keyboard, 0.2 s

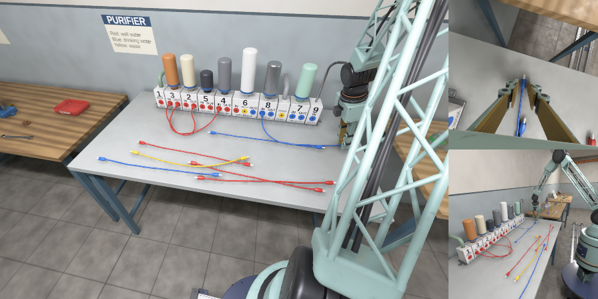R 558 619 673, 26 97 -1, -3 -1 -100, 27. Base. Head -24 45. Camera 651, 0 70 71, 100 0 0

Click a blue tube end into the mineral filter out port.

> f5
